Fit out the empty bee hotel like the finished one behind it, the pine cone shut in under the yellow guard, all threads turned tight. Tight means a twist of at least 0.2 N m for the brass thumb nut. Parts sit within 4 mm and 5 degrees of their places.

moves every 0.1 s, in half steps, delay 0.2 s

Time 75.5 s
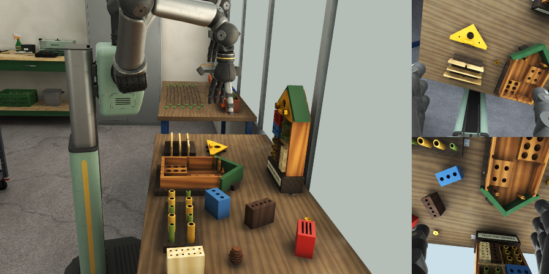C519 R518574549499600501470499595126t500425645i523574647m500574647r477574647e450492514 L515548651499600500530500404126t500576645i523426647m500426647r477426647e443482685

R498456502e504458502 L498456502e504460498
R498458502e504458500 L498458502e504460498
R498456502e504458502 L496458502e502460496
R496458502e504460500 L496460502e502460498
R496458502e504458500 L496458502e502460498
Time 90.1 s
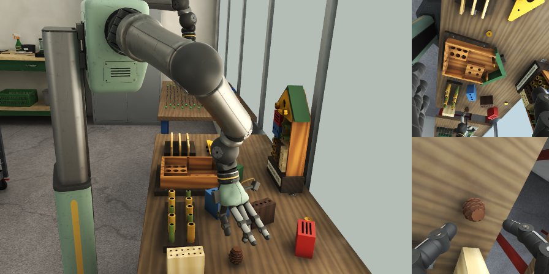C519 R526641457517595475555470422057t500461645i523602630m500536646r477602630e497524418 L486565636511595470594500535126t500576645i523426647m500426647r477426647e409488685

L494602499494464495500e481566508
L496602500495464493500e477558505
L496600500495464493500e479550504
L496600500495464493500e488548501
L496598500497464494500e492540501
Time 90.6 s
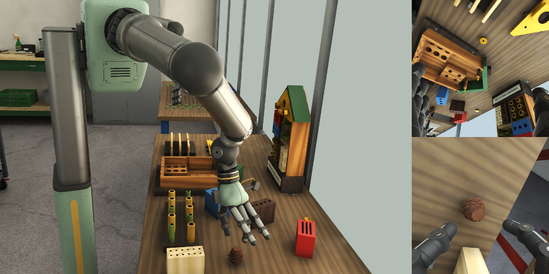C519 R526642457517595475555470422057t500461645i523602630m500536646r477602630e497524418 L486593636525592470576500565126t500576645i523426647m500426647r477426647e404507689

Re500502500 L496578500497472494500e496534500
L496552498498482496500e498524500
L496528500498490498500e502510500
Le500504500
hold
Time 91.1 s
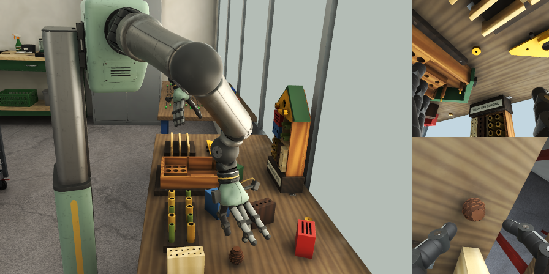C519 R526641457517595475555470422057t500461645i523602630m500536646r477602630e497524418 L486614636536590475557500582126t500576645i523426647m500426647r477426647e401517689

hold
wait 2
R498500500 L498498498
R498502502
hold
hold
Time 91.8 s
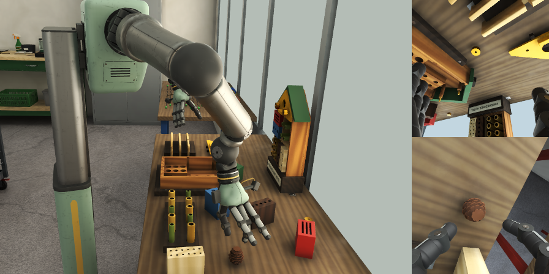C519 R526642457517595475555470422057t500461645i523602630m500536646r477602630e497524418 L486614636536590475557500582126t500576645i523426647m500426647r477426647e401517689

hold
R500514496 L498498500
R501530492498500500500
R501540492
R501546494
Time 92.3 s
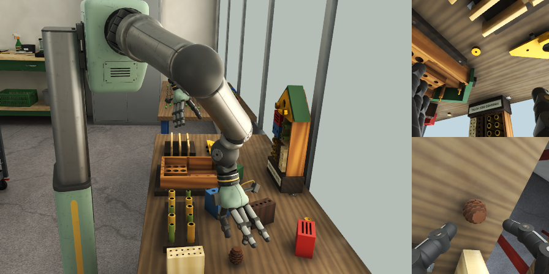C519 R526644457517595475555470422057t500461645i523602630m500536646r477602630e498525418 L486614636536590475557500582126t500576645i523426647m500426647r477426647e401517689

R500540496
R498530498
R498514500
hold
hold
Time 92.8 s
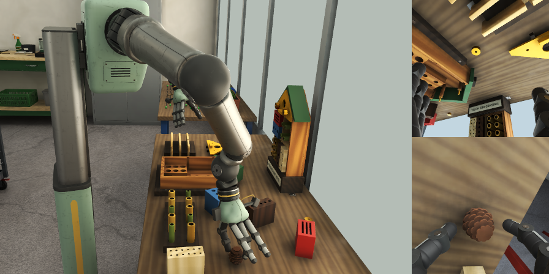C519 R527654456517595474555469423057t500461645i523602630m500536646r477602630e501530421 L486614636536590475557500582126t500576645i523426647m500426647r477426647e401517689

Rt500502500m500498500
R500500500500498500500t500505500m500495500
Rt500508500m500492500
R498498500t500511500m500489500
Rt500512500m500488500
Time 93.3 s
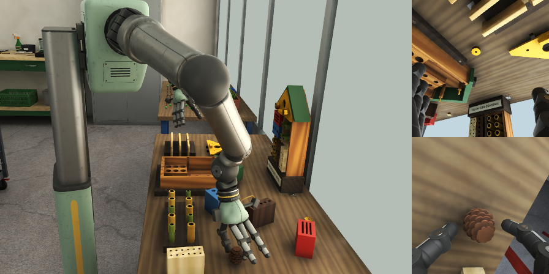C519 R527655456517595475556469423052t500463645i523602630m500533646r477602630e501530421 L486614636536590475557500582126t500576645i523426647m500426647r477426647e401517689

Rt500512500m500494500
Rt500503499i500500499m500495499r500500499
Rt500505498i500498502m500489496r500498502
Rt500507497i500494505m500483494r500494505
R498496500i500493505m500485495r500493505
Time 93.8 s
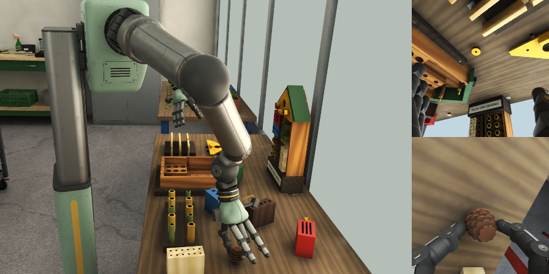C519 R527654456517595475556469423036t500473645i523600631m500526647r477600631e501530421 L486614636536590475557500582126t500576645i523426647m500426647r477426647e401517689

R498476500t500511497i500493505m500485496r500493505
R498452502i500493505r500493505
R497424508498496498500i500493504r500493504
R496410522498494498500i500493504r500493504
R494432554498492498500e526494519
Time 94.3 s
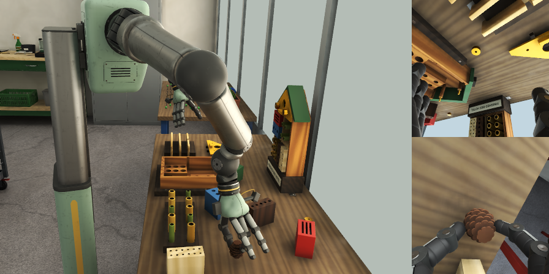C519 R527647456518595475556469423034t500472645i523591639m500524646r477591639e499528420 L486614636536590475557500582126t500576645i523426647m500426647r477426647e401517689

R494460588496492498500t500510497i500494503r500494503
R496482606496492500500
R495492612496492500500i500495503r500495503e606532611
R493494612496492498500i500496502r500496502e612512633
R492492610496494498500e606494651
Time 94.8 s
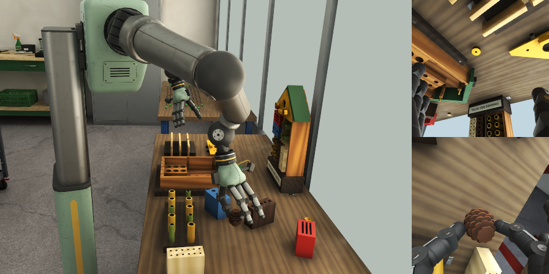C519 R526635475521594474561467428034t500472645i523582643m500524646r477582643e509529427 L486614636536590475557500582126t500576645i523426647m500426647r477426647e401517689

R490494608498494498500e587482659
R492494608498494498500e570472665
R492494608498492500500e551460671
R494494610498492500500e531456673
R494494610498492498500e511456666
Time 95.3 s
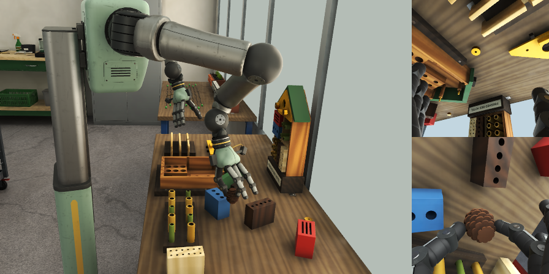C519 R526633505526593473565463433034t500473645i523578645m500524646r477578645e535527466 L486614636536590475557500582126t500576645i523426647m500426647r477426647e401517689

R492492610498492498500e496456657
R492492608498492498500e483472633
R494494608498492498500e477480618
R494494606500492498500e470484609
R494494606500492498500e465492593
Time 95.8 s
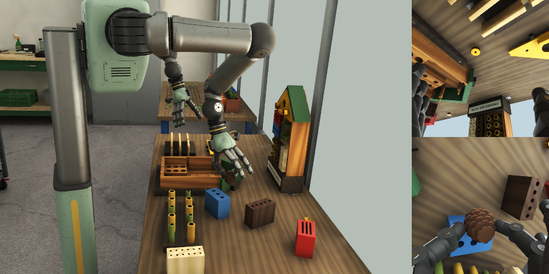C519 R525631535530592473569460439034t500473645i523578645m500524646r477578645e538516509 L486614636536590475557500582126t500576645i523426647m500426647r477426647e401517689

R494494606500492498500e465502583
R494494608498492498500
R494492606498492498500
R492496604500492498500
R494516586500492498500
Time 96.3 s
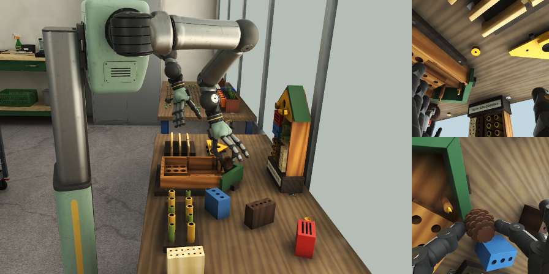C519 R524630564533591474572457445034t500473645i523578645m500524646r477578645e529515535 L486614636536590475557500582126t500576645i523426647m500426647r477426647e401517689

R497540562500492498500e458550550
R498556532e471560529
R499562506500498498500
R501554494
R498540496e490538501
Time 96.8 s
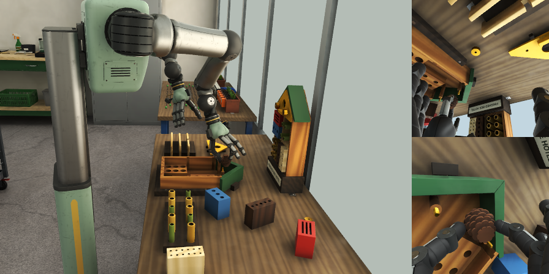C519 R523639582536590475574456449034t500473645i523578645m500524646r477578645e518524549 L486614636536590475557500582126t500576645i523426647m500426647r477426647e401517689

R498520498e496526496
L498498498
hold
hold
hold
hold
